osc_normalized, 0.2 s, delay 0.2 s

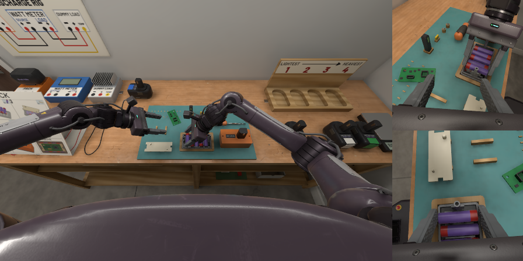R 452 42 936, 0 55 -84, 100 0 0, 64. L 472 153 1021, 27 -74 -61, -94 -34 0, 73. Base. Head 0 58. Camera 125 2 1528, 53 0 -85, 0 -100 0

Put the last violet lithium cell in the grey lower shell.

[0.000, 0.001, -0.025, 0.000, 0.000, 0.000, -0.34, 0.000, 0.000, 0.000, 0.000, 0.000, 0.000, -0.33, 0.000, 0.000, 0.000, 0.000, 0.000]
